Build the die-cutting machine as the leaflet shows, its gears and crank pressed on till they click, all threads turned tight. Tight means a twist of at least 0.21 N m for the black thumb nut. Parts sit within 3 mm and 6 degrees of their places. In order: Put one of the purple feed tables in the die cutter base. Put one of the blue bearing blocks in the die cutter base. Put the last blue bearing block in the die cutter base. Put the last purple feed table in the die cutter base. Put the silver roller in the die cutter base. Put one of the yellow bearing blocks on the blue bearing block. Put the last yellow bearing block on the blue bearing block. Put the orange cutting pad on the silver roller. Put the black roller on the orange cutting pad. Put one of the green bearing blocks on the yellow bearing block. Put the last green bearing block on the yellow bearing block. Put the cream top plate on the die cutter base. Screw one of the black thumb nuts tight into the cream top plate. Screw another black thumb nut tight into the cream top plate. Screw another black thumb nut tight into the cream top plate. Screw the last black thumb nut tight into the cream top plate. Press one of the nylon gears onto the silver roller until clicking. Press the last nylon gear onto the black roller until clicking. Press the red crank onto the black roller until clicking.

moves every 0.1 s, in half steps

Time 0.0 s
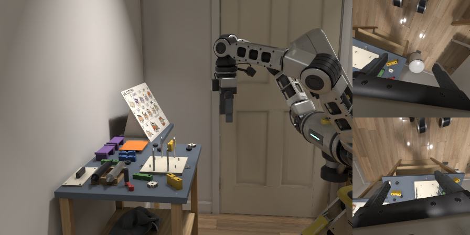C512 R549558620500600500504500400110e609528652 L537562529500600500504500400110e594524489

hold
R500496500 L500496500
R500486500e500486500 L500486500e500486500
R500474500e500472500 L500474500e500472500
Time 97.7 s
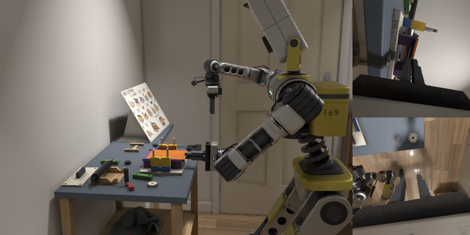C512 R537585663500600500502500600027e602546688 L503615598401498511502400500004e540600524

hold
L500500500500500500510
L500500500500500500509
L503500500
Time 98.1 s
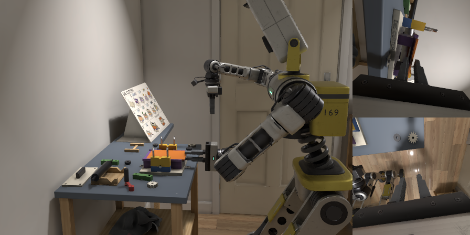C512 R537585663500600500502500600027e602546688 L503615598401498512502400500013e540600524

L510500500500502497500
L517502498
L518504497500502497500
L514504499
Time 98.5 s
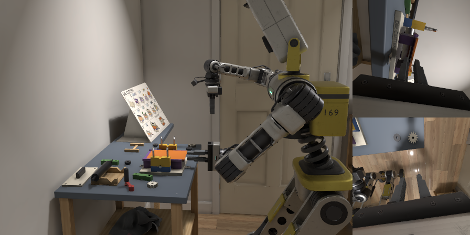C512 R537585663500600500502500600027e602546688 L506615598401500513500400500013e540601523

L508508499
L503512500
L494508501
L486502501
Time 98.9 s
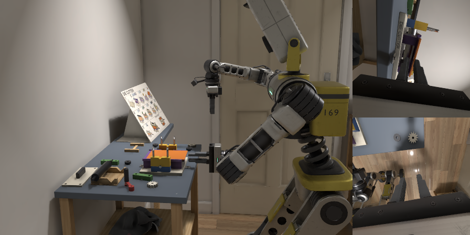C512 R537585663500600500502500600027e602546688 L507617598401500513500400500013e541602523

L480500502
L480500502
L483500502
L486500501
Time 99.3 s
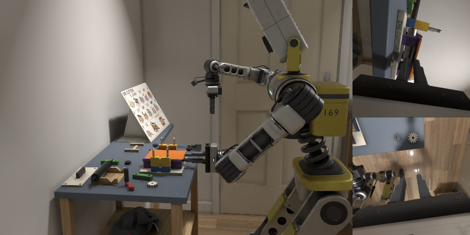C512 R537585663500600500502500600027e602546688 L503617599401500513500400500013e540601523

hold
L497500500
hold
hold
L516498493
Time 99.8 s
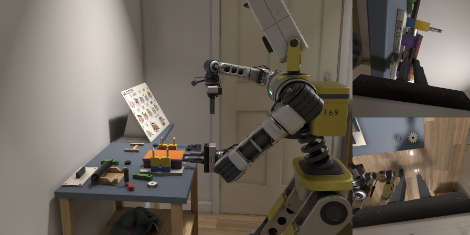C512 R537585663500600500502500600027e602546688 L502617599401500513500400500013e540601523

L529496480
L518488450
L496480419e489508416
L484474399e499512391
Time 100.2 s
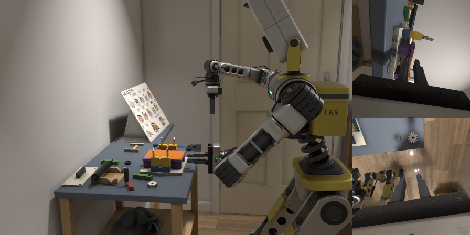C512 R537585663500600500502500600027e602546688 L505615589401500513500400500013e539602513

L483472395e499502388
L483472395e492484393
L483472395e491472394
L484472396e495464395
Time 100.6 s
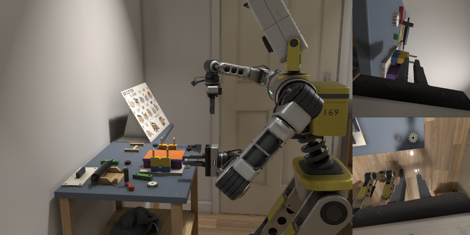C512 R537585663500600500502500600027e602546688 L501609566401500514500400500013e538600489

L484472396e502458396
L483472395e511452395
L483472395e519444394
L484474396e530438398
